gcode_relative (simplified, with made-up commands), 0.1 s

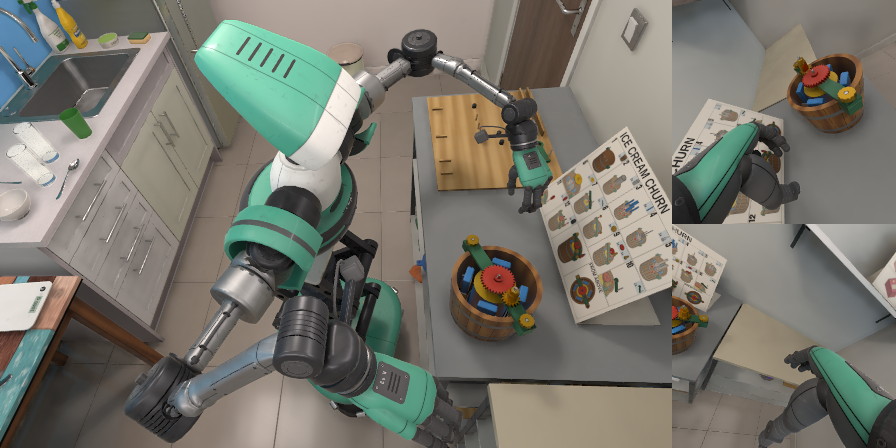R 348 -414 430, 0 0 -100, 100 -1 0, 96, tips 15 -12 123, 21 106 124, 4 106 125, -13 107 122, -28 104 102. L 506 188 187, 1 -2 -100, -56 83 -2, 45, tips 15 -17 124, 24 -77 126, 6 -77 125, -10 -40 66, -22 -40 59. Base. Camera 368 -540 1004, -29 53 -80, 94 32 -13

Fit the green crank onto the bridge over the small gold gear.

T2 G91 G1 X1.0 Y17.0 Z-4.9 A-0.1 B0.1 C4.2 S44.8
